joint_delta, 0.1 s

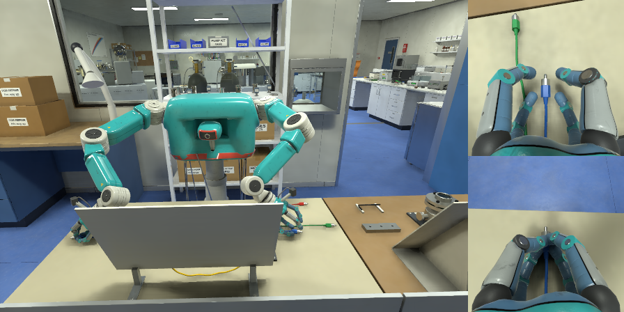R joints 67 50 -86 75 50 -97 -90, 521 -460 18, 2 -74 -67, -71 46 -53, 4, tips 0 -3 121, 6 0 123, 0 14 121, -14 0 121. L joints 85 33 -106 77 -113 93 99, 534 305 30, 16 70 -69, 80 32 51, 40, tips 0 26 123, 27 0 124, 0 -27 123, -27 0 123. Torso joints 471. Base. Camera 1263 80 582, -93 2 -36, 3 100 -2

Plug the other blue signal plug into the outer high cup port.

R496497499495501507498496t500525478i463500459m500466470r535500469 L496494499493499499501489t500495500i494500500m500506499r505500500
